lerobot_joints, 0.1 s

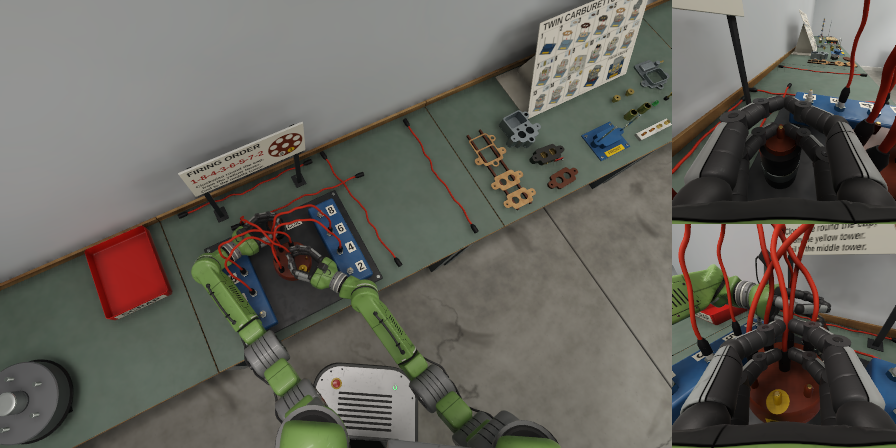R joints -41 -5 50 57 58 -36 51, 522 308 154, 44 88 -15, 89 -45 0, 1, tips 19 -5 146, 18 12 149, -18 11 146, -18 -10 145. L joints 43 18 38 35 114 -105 35, 638 376 133, 71 -69 -17, -70 -72 0, 0, tips 18 6 147, 18 -6 147, -18 -13 148, -18 6 147. Torso joints 620. Base. Camera 223 187 1354, 32 0 -95, 7 -100 3
{"right_j1.pos": -40.6, "right_j2.pos": -5.1, "right_j3.pos": 50.1, "right_j4.pos": 57.0, "right_j5.pos": 57.9, "right_j6.pos": -35.5, "right_j7.pos": 50.9, "right_grip.pos": 1, "right_thumb_x.pos": 18.9, "right_thumb_y.pos": -5.0, "right_thumb_z.pos": 146.0, "right_index_x.pos": 18.4, "right_index_y.pos": 12.3, "right_index_z.pos": 148.9, "right_middle_x.pos": -18.4, "right_middle_y.pos": 11.0, "right_middle_z.pos": 145.9, "right_ring_x.pos": -18.4, "right_ring_y.pos": -9.9, "right_ring_z.pos": 144.8, "left_j1.pos": 42.7, "left_j2.pos": 17.9, "left_j3.pos": 38.4, "left_j4.pos": 35.3, "left_j5.pos": 113.6, "left_j6.pos": -105.4, "left_j7.pos": 35.2, "left_grip.pos": 0, "left_thumb_x.pos": 18.1, "left_thumb_y.pos": 5.9, "left_thumb_z.pos": 146.5, "left_index_x.pos": 18.4, "left_index_y.pos": -6.4, "left_index_z.pos": 146.9, "left_middle_x.pos": -18.4, "left_middle_y.pos": -12.6, "left_middle_z.pos": 148.0, "left_ring_x.pos": -18.4, "left_ring_y.pos": 6.0, "left_ring_z.pos": 147.0, "t1.pos": 619.7, "forward.pos": 0.0, "left.pos": 0.0, "turn_left.pos": 0.0}

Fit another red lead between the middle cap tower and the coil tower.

{"right_j1.pos": -40.6, "right_j2.pos": -4.7, "right_j3.pos": 49.7, "right_j4.pos": 56.0, "right_j5.pos": 57.4, "right_j6.pos": -36.0, "right_j7.pos": 51.1, "right_grip.pos": 0, "right_thumb_x.pos": 17.9, "right_thumb_y.pos": 30.2, "right_thumb_z.pos": 119.8, "right_index_x.pos": 18.4, "right_index_y.pos": -41.7, "right_index_z.pos": 101.0, "right_middle_x.pos": -18.4, "right_middle_y.pos": -36.7, "right_middle_z.pos": 106.0, "right_ring_x.pos": -18.4, "right_ring_y.pos": 34.5, "right_ring_z.pos": 108.3, "left_j1.pos": 42.8, "left_j2.pos": 18.1, "left_j3.pos": 38.2, "left_j4.pos": 35.0, "left_j5.pos": 113.3, "left_j6.pos": -105.6, "left_j7.pos": 35.4, "left_grip.pos": 0, "left_thumb_x.pos": 18.1, "left_thumb_y.pos": 2.6, "left_thumb_z.pos": 145.0, "left_index_x.pos": 18.4, "left_index_y.pos": -1.3, "left_index_z.pos": 144.9, "left_middle_x.pos": -18.4, "left_middle_y.pos": -3.3, "left_middle_z.pos": 144.5, "left_ring_x.pos": -18.4, "left_ring_y.pos": -0.7, "left_ring_z.pos": 144.8, "t1.pos": 618.9, "forward.pos": 0.0, "left.pos": 0.1, "turn_left.pos": 0.0}
